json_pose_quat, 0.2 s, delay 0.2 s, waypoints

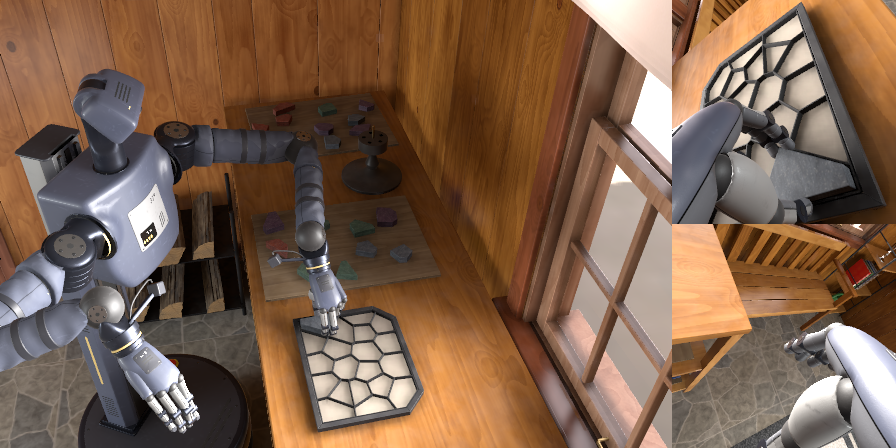R 404 -416 1086, 0 0 -100, 96 -29 0, 96, tips 15 -12 123, 21 106 124, 4 106 125, -13 107 122, -28 104 102. L 532 44 858, 0 0 -100, -68 73 0, 47, tips 16 -13 125, 23 -74 126, 6 -76 126, -10 -43 56, -22 -42 51. Base. Camera 940 -1029 2143, -25 72 -64, 94 33 0
{"right": {"position": [0.404, -0.416, 1.086], "rotation": [0.000, 0.804, 0.595, 0.001], "gripper": 0.096, "thumb": [0.015, -0.012, 0.123], "index": [0.021, 0.106, 0.124], "middle": [0.004, 0.106, 0.125], "ring": [-0.013, 0.107, 0.122], "little": [-0.028, 0.104, 0.102]}, "left": {"position": [0.532, 0.044, 0.858], "rotation": [0.001, -0.365, 0.931, 0.001], "gripper": 0.047, "thumb": [0.016, -0.013, 0.125], "index": [0.023, -0.074, 0.126], "middle": [0.006, -0.076, 0.126], "ring": [-0.010, -0.043, 0.056], "little": [-0.022, -0.042, 0.051]}, "base": [0.000, 0.000, 0.000]}

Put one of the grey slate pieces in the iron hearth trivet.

{"right": {"rotation": [0.000, 0.804, 0.595, 0.002]}, "left": {"position": [0.532, 0.044, 0.856], "rotation": [0.001, -0.373, 0.928, 0.002], "gripper": 0.032, "thumb": [0.015, -0.027, 0.123], "index": [0.023, -0.068, 0.124], "middle": [0.007, -0.069, 0.123], "ring": [-0.010, -0.044, 0.056]}}
